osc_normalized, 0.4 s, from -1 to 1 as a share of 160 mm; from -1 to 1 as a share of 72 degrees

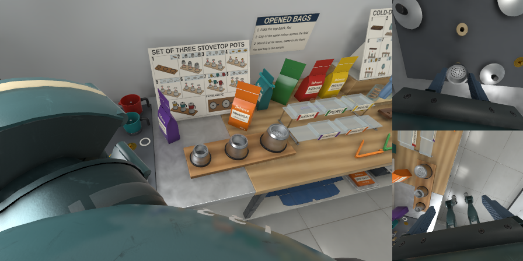R 478 -54 376, 0 0 -100, 0 -100 0, 110. L -35 777 72, 1 1 -100, -65 -76 -1, 50. Base. Head 45 47. Camera 86 57 537, 48 48 -73, 71 -71 0

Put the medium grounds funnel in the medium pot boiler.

[0.000, 0.000, 0.000, 0.000, 0.000, 0.000, -1.00, 0.141, -0.071, 0.423, 0.000, 0.000, 0.000, 0.21, 0.000, 0.000, 0.000, 0.000, 0.000]
